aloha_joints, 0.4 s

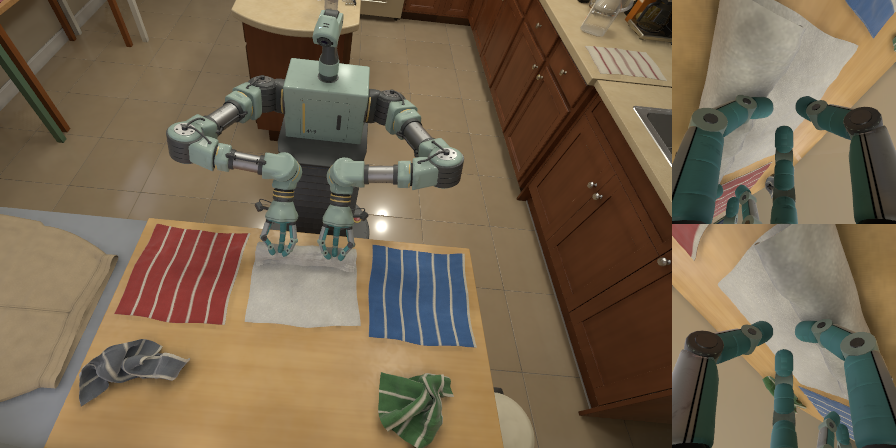R joints 101 27 -99 120 -157 102 125, 560 -82 928, 67 0 -74, -37 87 -33, 23, tips 0 -20 146, 17 10 147, -17 10 147. L joints 103 27 -102 121 -156 101 128, 554 81 928, 67 0 -75, 37 87 33, 24, tips 0 21 147, 17 -10 147, -17 -10 147. Torso joints 257. Base. Camera 1097 61 1848, -58 1 -82, -8 99 7
[1.804, 0.465, -1.777, 2.106, -2.720, 1.755, 2.234, 0.17, 0.000, 0.021, 0.147, 0.017, -0.010, 0.147, -0.017, -0.010, 0.147, 1.765, 0.479, -1.731, 2.089, -2.745, 1.776, 2.177, 0.16, 0.000, -0.020, 0.146, 0.017, 0.010, 0.147, -0.017, 0.010, 0.147, 0.257, 0.000, 0.000, 0.000]

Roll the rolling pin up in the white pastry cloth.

[1.784, 0.463, -1.769, 2.029, -2.707, 1.709, 2.191, 0.20, 0.000, 0.020, 0.147, 0.023, -0.013, 0.149, -0.017, -0.010, 0.147, 1.745, 0.473, -1.722, 2.013, -2.733, 1.731, 2.138, 0.20, 0.000, -0.020, 0.146, 0.023, 0.014, 0.149, -0.017, 0.010, 0.147, 0.257, 0.000, 0.000, 0.000]
